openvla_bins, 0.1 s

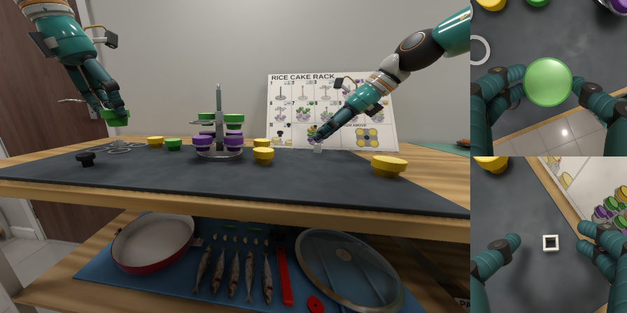R 253 -66 457, -50 63 60, 61 -24 76, 59, tips 0 -39 145, 12 38 147, -12 38 147. L -259 -100 332, 20 80 56, 83 17 -53, 44, tips 0 31 145, 12 -31 147, -12 -30 147. Camera 142, 0 -95 -30

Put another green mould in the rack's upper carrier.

128 128 128 128 128 128 121 128 128 128 128 128 128 128 128 128 146 124 129 128 128 128 60 128 128 128 128 128 128 128 128 128
